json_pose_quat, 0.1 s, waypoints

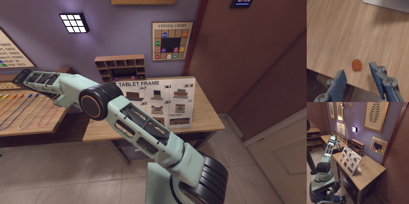R 378 539 90, 24 -29 -93, -77 -63 0, 48. Base. Camera -1 137 587, 67 2 -74, 3 -100 0
{"arm": {"position": [0.378, 0.539, 0.090], "rotation": [0.082, 0.887, -0.420, 0.174], "gripper": 0.048}, "base": [0.000, 0.000, 0.000]}

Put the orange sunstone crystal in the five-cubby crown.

{"arm": {"position": [0.381, 0.539, 0.080], "rotation": [0.080, 0.889, -0.415, 0.174]}}
